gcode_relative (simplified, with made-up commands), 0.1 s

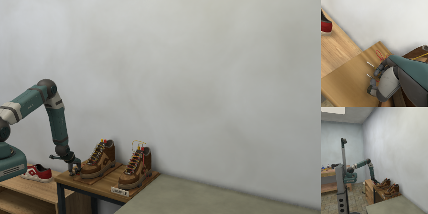R 548 165 -3, 0 0 -100, 96 29 0, 4, tips 17 33 106, 18 61 108, 7 43 74. Camera -510 -1370 876, 74 62 -25, 64 -77 0

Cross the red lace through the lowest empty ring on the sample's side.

G91 G1 X-0.1 Y-1.3 Z0.0 A0.0 B0.0 C0.0 S4.5
